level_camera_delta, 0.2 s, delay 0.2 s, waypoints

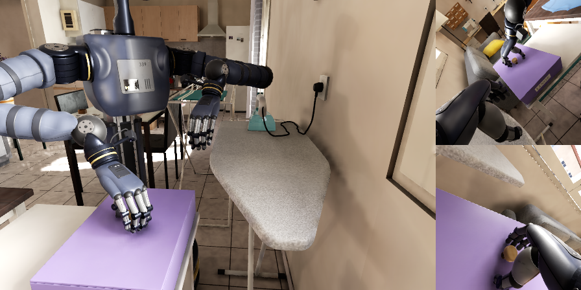R -198 358 498, -2 100 -9, 86 -3 -50, 64, tips 15 2 123, 21 82 125, 4 80 125, -13 81 121, -27 83 109. L -52 244 725, 0 100 0, 32 0 95, 66, tips 15 -6 124, 21 -87 125, 4 -87 126, -13 -88 122, -27 -86 110. Base. Camera 1192, 0 33 94, 100 0 0

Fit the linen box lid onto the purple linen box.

R499501500500500500493t500506502i500496500m500499500r500499501l500500500 L500500500500498500501t500501500i500500500m500500500r500500500l499496499 B500500499
